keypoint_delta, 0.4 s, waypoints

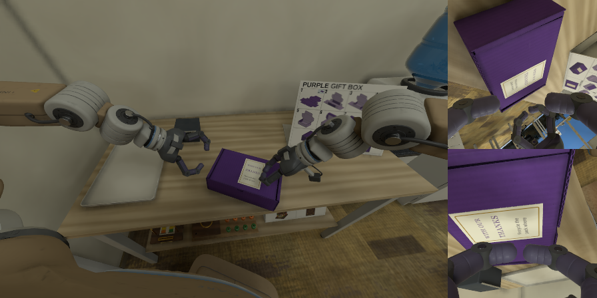R 122 394 278, -48 85 22, -48 -4 -88, 5, tips 0 -13 130, 0 8 129. L -56 354 312, 70 68 21, 28 -53 80, 40, tips 0 28 130, 0 -28 130. Base. Head 19 45. Camera 517, 0 71 70, 100 0 0

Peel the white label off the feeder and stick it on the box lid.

R535459499540511528492504478t500486500i500520501 L500500500501497503498502496i500499500 B500500500 E499500
